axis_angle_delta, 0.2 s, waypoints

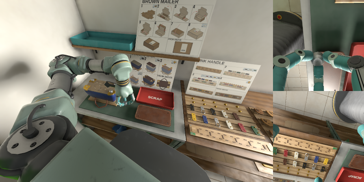R 330 -349 1117, 0 0 -100, 0 100 0, 142, tips 0 -82 147, 71 41 147, -71 41 147. L 339 259 976, -1 1 -100, 71 70 0, 20, tips 0 17 146, 17 -9 146, -15 -8 146. Base. Camera 94 40 1406, 59 35 -72, 50 -86 0

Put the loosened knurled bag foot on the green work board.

right position: 0.0 0.0 0.0; rotation: 0.04 0.97 -0.25 0.2
left position: -0.1 -2.8 -7.5; rotation: -0.01 0.00 -1.00 35.5; gripper: 0.4; thumb: 0.0 -1.0 -0.5; index: -1.6 0.9 -0.9; middle: 1.5 0.5 -0.7
base: 0.0 -0.1 0.0
